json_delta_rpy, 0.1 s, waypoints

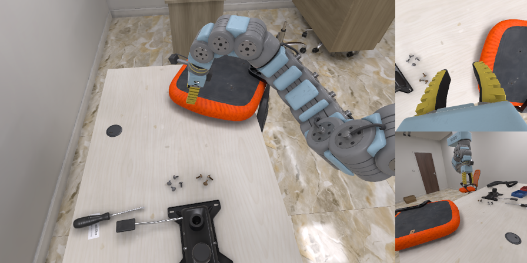R 529 -431 251, 21 -16 -96, -10 -99 14, 51. Base. Camera 548 226 854, -4 -62 -78, -100 8 -2

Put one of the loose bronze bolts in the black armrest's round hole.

{"arm": {"position": {"x": -3.4, "y": 44.5, "z": -25.0}, "rotation": {"roll": -1.2, "pitch": 1.4, "yaw": 10.5}, "grip": 0.54}, "base": {"forward": 0.5, "left": 0.0, "turn_left": 0.0}}
